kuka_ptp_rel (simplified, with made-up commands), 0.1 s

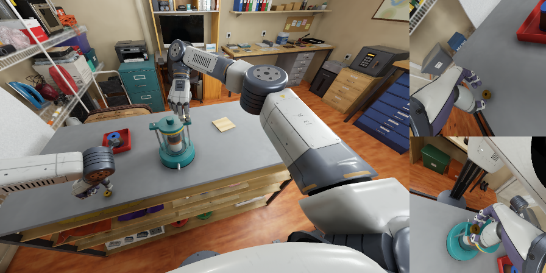R joints 99 7 -96 40 131 -114 -119, 582 -66 233, 0 0 -100, -94 35 0, 21, tips 15 27 125, 24 62 126, 6 63 126, -10 40 66, -21 39 59. L joints 101 49 -123 122 64 -97 150, 449 299 56, -1 0 -100, -26 -97 0, 37, tips 15 -21 125, 23 -73 125, 6 -73 125, -10 -40 66, -21 -39 60. Torso joints 674. Base. Camera 128 -21 568, 68 -18 -71, -26 -97 0

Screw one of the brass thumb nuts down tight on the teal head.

R: PTP_REL {A1 -0.09, A2 1.24, A3 0.46, A4 1.84, A5 0.56, A6 1.94, A7 3.30}
R: GRIP(3.8)
R: SET_thumb({thumb_x 0.9, thumb_y 11.4, thumb_z -4.8})
R: SET_index({index_x -0.9, index_y -4.5, index_z -1.9})
R: SET_middle({middle_x 0.0, middle_y -4.7, middle_z -1.8})
R: SET_ring({ring_x 0.0, ring_y -0.1, ring_z -2.1})
R: SET_little({little_x -0.2, little_y 0.1, little_z -2.0})
L: PTP_REL {A1 0.02, A2 0.01, A3 0.00, A4 0.07, A5 0.00, A6 -0.04, A7 0.05}
L: GRIP(37.0)
